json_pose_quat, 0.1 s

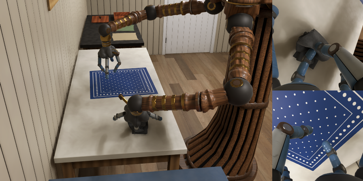R 765 -153 918, -9 0 -100, 100 -4 -9, 40, tips 0 -29 179, 146 0 157, 0 30 179, -146 0 157. L 586 363 868, 0 -69 -73, -1 -73 69, 3, tips 0 4 178, 115 0 177, 1 -19 178, -124 0 174. Base. Camera 588 1584 1689, 0 -88 -47, -100 0 0
{"right": {"position": [0.765, -0.153, 0.918], "rotation": [0.031, -0.719, -0.694, 0.030], "gripper": 0.040, "thumb": [0.000, -0.029, 0.179], "index": [0.146, 0.000, 0.157], "middle": [0.000, 0.030, 0.179], "ring": [-0.146, 0.000, 0.157]}, "left": {"position": [0.586, 0.363, 0.868], "rotation": [0.370, 0.929, -0.005, 0.000], "gripper": 0.003, "thumb": [0.000, 0.004, 0.178], "index": [0.115, 0.000, 0.177], "middle": [0.001, -0.019, 0.178], "ring": [-0.124, 0.000, 0.174]}, "base": [0.000, 0.000, 0.000]}

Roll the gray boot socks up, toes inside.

{"right": {"rotation": [0.031, -0.719, -0.694, 0.029]}, "left": {"position": [0.582, 0.384, 0.855], "rotation": [0.350, 0.937, 0.020, 0.007], "gripper": 0.000, "thumb": [0.000, -0.003, 0.174], "middle": [0.000, -0.009, 0.173], "ring": [-0.129, 0.000, 0.171]}}
